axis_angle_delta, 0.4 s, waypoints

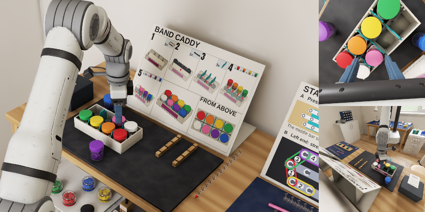R 661 -1 88, 0 0 -100, 94 35 0, 55. Camera -441 -355 954, 80 16 -58, 23 -97 5

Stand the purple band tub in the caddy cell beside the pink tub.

position: -10.2 2.2 0.8
